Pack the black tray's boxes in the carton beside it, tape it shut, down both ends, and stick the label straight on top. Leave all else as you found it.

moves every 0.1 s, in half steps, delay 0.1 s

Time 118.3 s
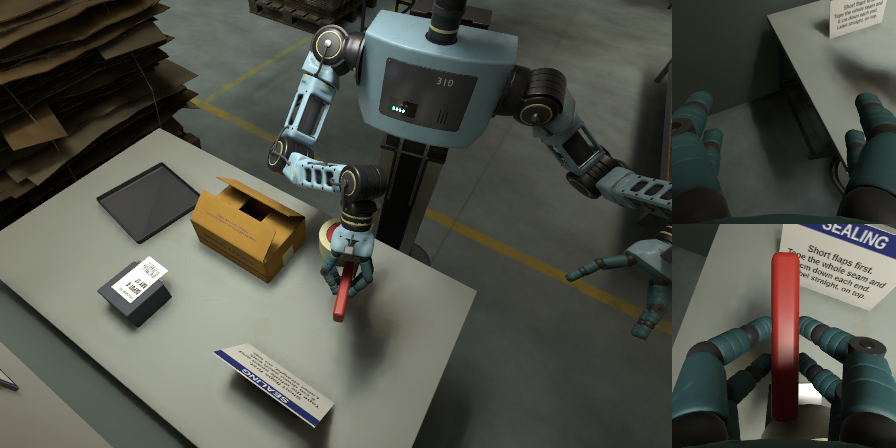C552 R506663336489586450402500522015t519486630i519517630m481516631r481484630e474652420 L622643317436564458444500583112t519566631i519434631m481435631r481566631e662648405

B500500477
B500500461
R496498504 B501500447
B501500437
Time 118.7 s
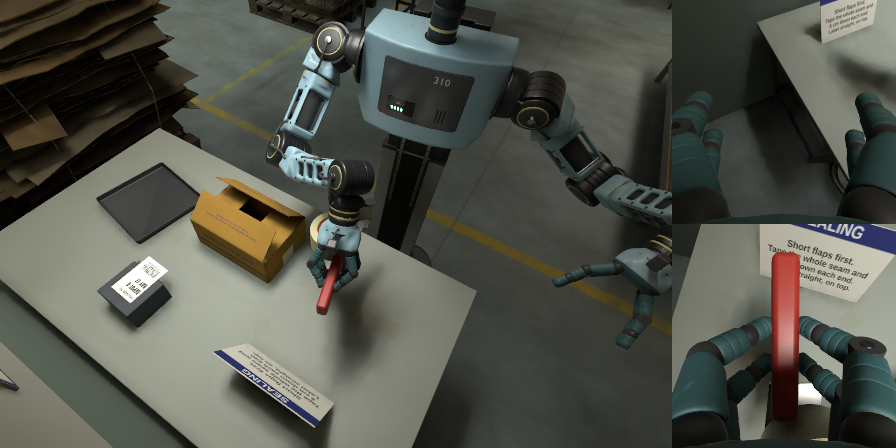C552 R497663341485586452405500530015t519486630i519517630m481516631r481484630e472652425 L611643313433564463451500587112t519566631i519434631m481435631r481566631e658648399

B501500431
B500499430
B501499433
B501500439
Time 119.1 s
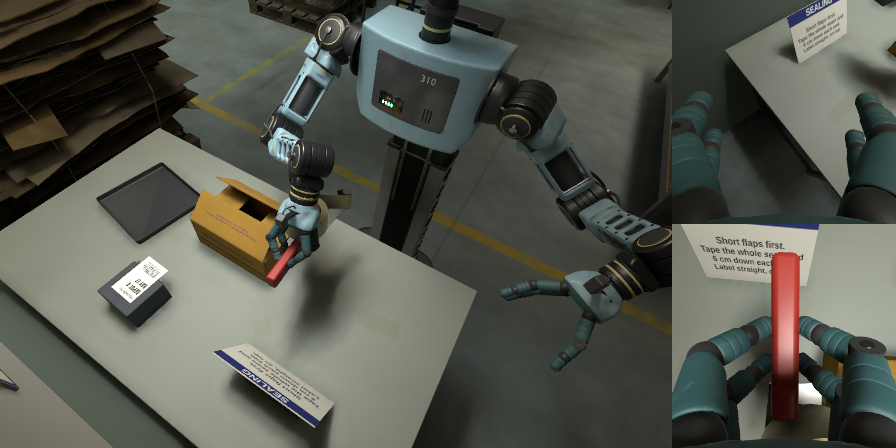C552 R471663359475586456414500550015t519486630i519517630m481516631r481484630e466652447 L576643305427564479472500596112t519566631i519434631m481435631r481566631e641648377

B500500450
B500500464
B500500481
hold
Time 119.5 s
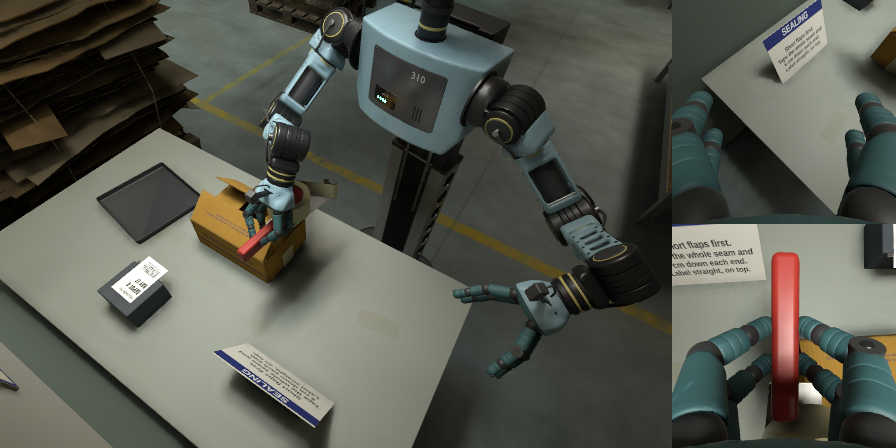C552 R461663369470586459420501560015t519486630i519517630m481516631r481484630e466652458 L559643304425565487483500599112t519566631i519434631m481435631r481566631e631648368

R503496503504500499500m500458469r500539473
hold
hold
hold
